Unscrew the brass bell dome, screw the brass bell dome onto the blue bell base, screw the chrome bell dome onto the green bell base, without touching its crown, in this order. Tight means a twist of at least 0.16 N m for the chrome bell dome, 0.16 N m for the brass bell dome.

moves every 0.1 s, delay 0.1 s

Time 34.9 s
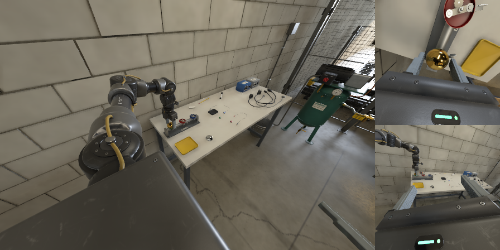C541 R579566274471507595587460529110e632557154 L470650416500600500561500421062e433560373

L500499500500560500500
L500499500500559500500
L500500500500552500500
L500500500500540500488e500496499
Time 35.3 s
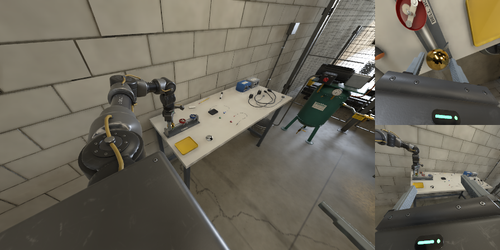C541 R578566274471507595587460529110e632557154 L470649416500600500483500401062e433560373

L500500500500510500500
L500499500500479500500
L500499500500456500493
L500499500500445500500
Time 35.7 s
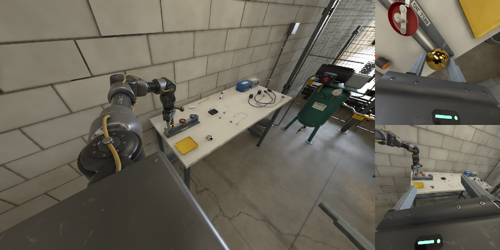C541 R579565274471507595587460529110e632557154 L470650416500600500480500402054e433559373

L500499500500440500500
L500499500500439500500
L500499500500439500500
L500499500500439500500
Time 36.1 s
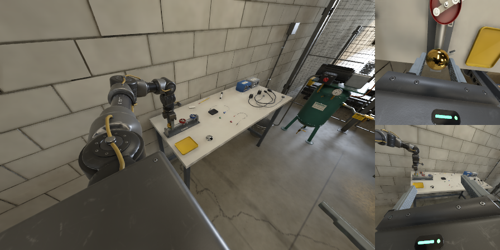C541 R579565274471507595587460529110e632557154 L470649416500600500559500419054e433560373

L500499500500439500500e500499500
L500499500500440500500
L500499500500439500500
L500499499500439500500
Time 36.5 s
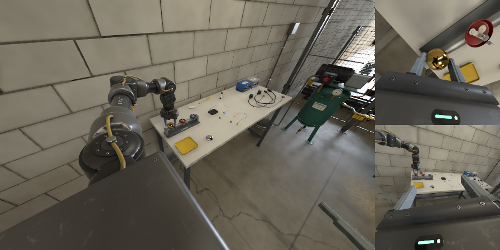C541 R579565274471507595587460529110e632557154 L470650416500600500599500490054e433560373

L500499499500439500500
L500499499500440500500
L500499499500440500500
L500499500500440500500
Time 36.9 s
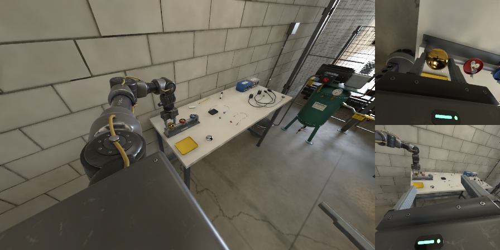C541 R579565274471507595587460529110e632557154 L470649416500600500573500568054e433561373

L501499500500439500500e500499499
L501499500500439500500
L501499500500439499500
L501499500500439499500
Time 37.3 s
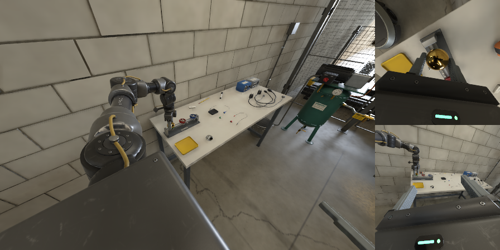C541 R579565274471507595587460529110e633557154 L470649416500600500497500600054e433561373

L500499500500440500500
L500499500500440500500
L500499500500439500500
L500500500500439500500
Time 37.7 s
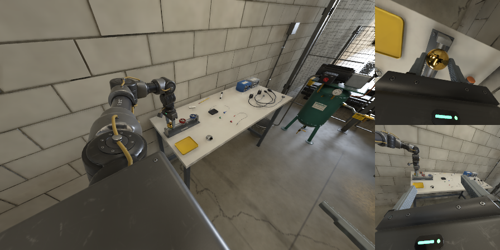C541 R579565274471507595587460529110e632557154 L470649416500600500424500565054e433562373

L500499500500439500500e500498500
L500499500500441500500
L500499500500447500500
L500500500500457500500
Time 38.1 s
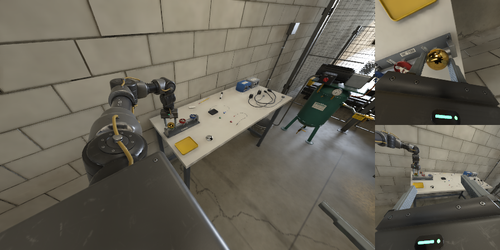C541 R579565274471507595587460529110e632557154 L470649416500600500401500488054e433563373

L500500500500474500500
L500500500500489500500
hold
hold
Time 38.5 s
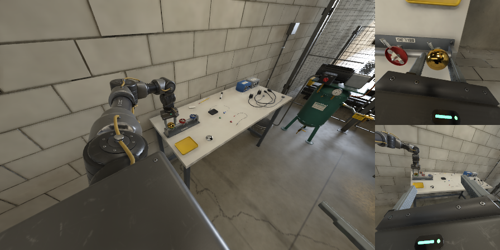C541 R579565274471507595587460529110e632557154 L470649416500600500410500457054e433563373

L500500500500514500510
L500500500500530500508
L500500500500543500500
L500500500500550500500
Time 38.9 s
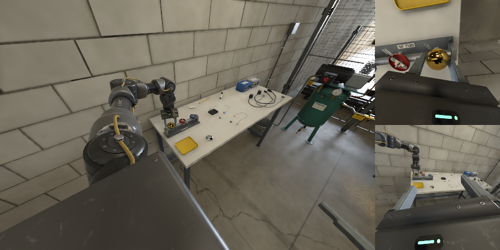C541 R578565274471507595587460529110e632557154 L470649416500600500402500482062e433563373

L500500500500553500500
L500500500500554500500
L500500500501554500500
L500500500501554500500
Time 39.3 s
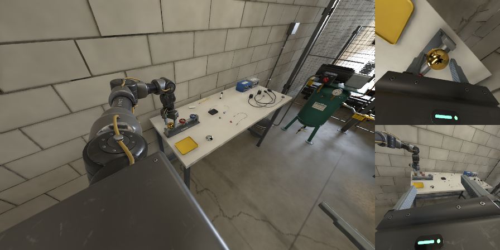C541 R578565274471507595587460529110e632557154 L470650416500600500415500553062e433563373

L500500499500554500500e499495499
L500499499500554500500
L500499500500554500500
L500500500500554501500
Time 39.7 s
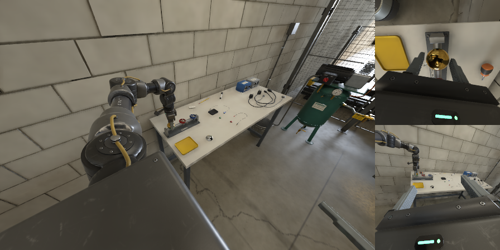C541 R579566274471507595587460529110e632557154 L470650416500600500474500597062e432562373

L500500500500554501500
L500500500500554500500
L500500500500554500500
L500500500501554500500
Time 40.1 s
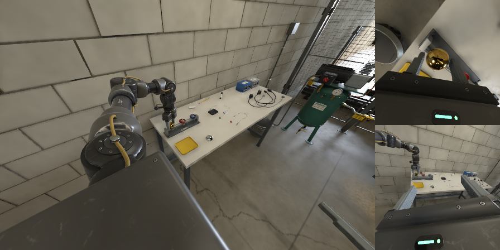C541 R578566274471507595587460529110e632557154 L470650416500600500548500588062e433562373

L500499500505554503500
L499498501510554506500
L500498502515554506500
L500498502517554503500
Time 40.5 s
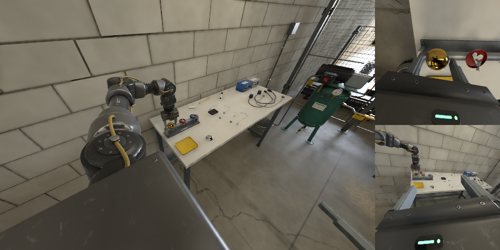C541 R578566274471507595587460529110e632557154 L470649416497599510595500531062e430561372

L500499501516554500500
L501499501516554497500
L502499501515554493500e461492475
L503498500514553490500
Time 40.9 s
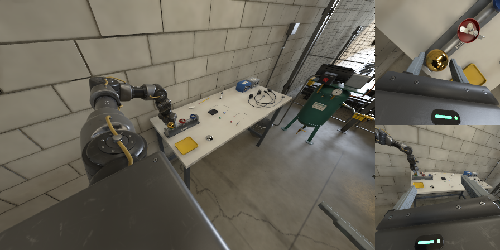C541 R579566274471507595587460529110e632557154 L471649417514595529590500457062e417559366

L503497500511547490500
L501497500508535491487
L500499501505507494500
L499500502502477497500
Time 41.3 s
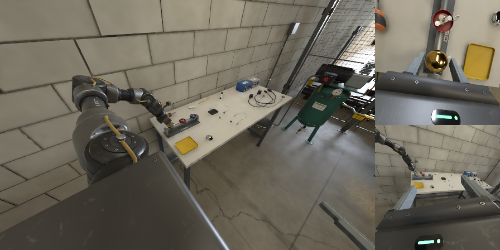C541 R579565274471507595587460529110e633557154 L471648417540588526553501415062e407556359

L499500501500454499500
L498500502500444499500
L497500501500442499500
L497500501500444500493
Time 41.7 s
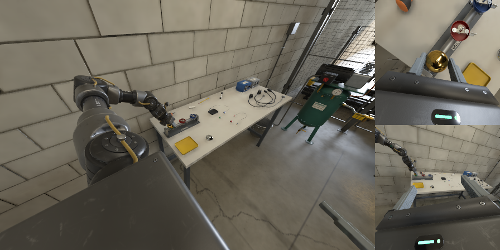C541 R579565275471507595587460529110e632557154 L471648417519587546593500462054e408556359

L498500500500446500504
L498500500500446501500
L498500499500447501500e565507529
L498500498499451501500e563496524
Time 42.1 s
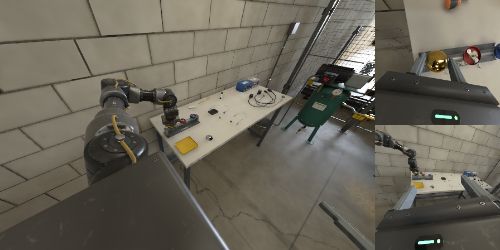C541 R578565275471507595587460529110e632557154 L470648417483587547594499535054e425562369

L499499499500457501500e556486519
L499497499500474501500
L499496500500489500500e515491504
hold
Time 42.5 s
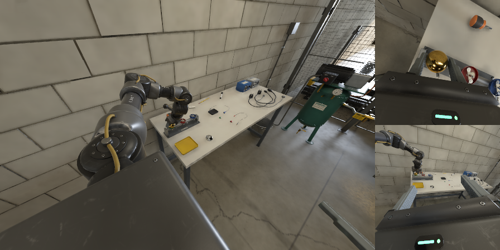C541 R578565274471507595587460529110e632557154 L469648417463586534567500574054e445560376

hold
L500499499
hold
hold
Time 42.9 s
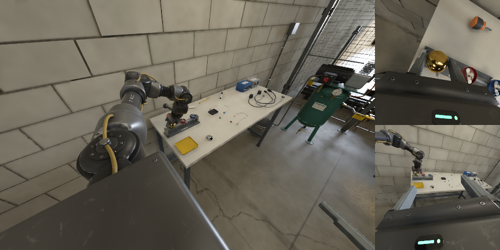C541 R579565274471507595587460529110e632557154 L469647417463587533567500575054e446558377

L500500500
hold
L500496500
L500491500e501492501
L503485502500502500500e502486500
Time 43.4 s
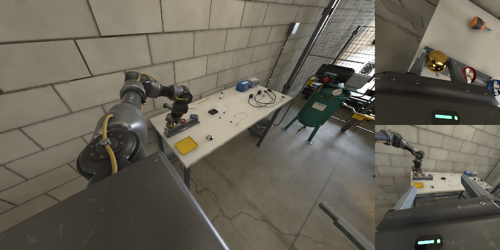C541 R579565274471507595587460529110e632557154 L469646417463587533567500575054e446558377

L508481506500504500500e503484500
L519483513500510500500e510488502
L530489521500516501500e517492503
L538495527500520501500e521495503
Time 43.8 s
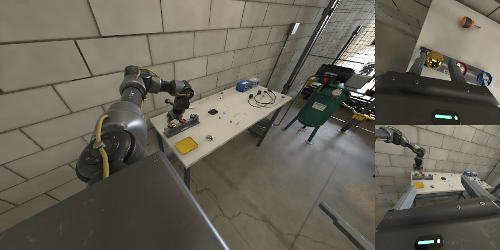C541 R579565275471507595587460529110e633557154 L474640421466587536574500568050e447553377

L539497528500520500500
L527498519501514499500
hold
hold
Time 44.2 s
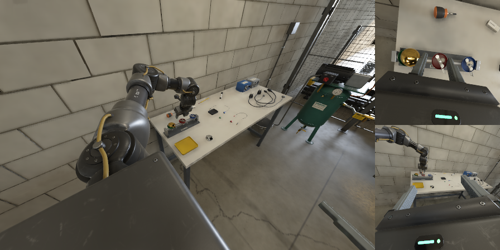C541 R578565274471507595587460529110e632557154 L487639429475587543587500550048e455551378

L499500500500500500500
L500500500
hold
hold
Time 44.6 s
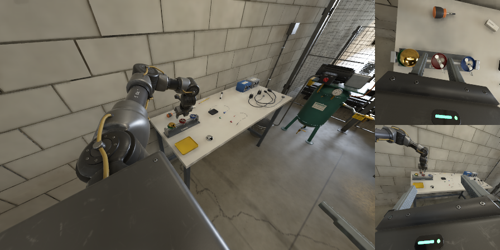C541 R579565274471507595587460529110e632557154 L487639430475587543587500549048e455551378

hold
L495500496497505502520
L491500493493511503500
L487500489490516505500
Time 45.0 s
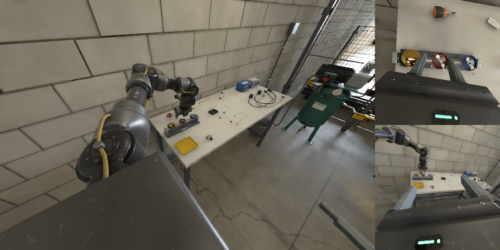C541 R578565274471507595587460529110e632557154 L486639429476587542589503545059e454551378

L484500487488519506500
L482500485487521507500
L483500486487520507500
L486500488489517506500
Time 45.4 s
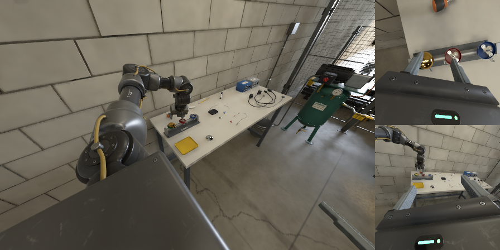C541 R579565274471507595587460529110e632557154 L479639423478592533597516518068e446551377

L489500491491513504500
L491500493494509503500
L494499495496506502500
L497500498498503501500
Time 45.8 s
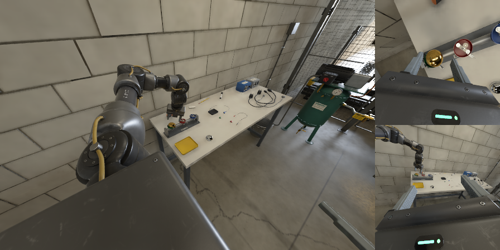C541 R579565274471507595587460529110e632557154 L475639420478594527597523499068e442551376

L499500500
L500500500
hold
hold
L498506501
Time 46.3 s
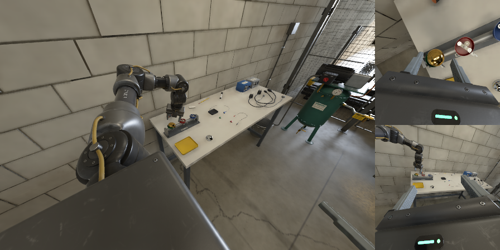C541 R578565274471507595587460529110e632557154 L475639420478594526597523498068e441551375

L496512502
L495517502
L496518500
L496516499
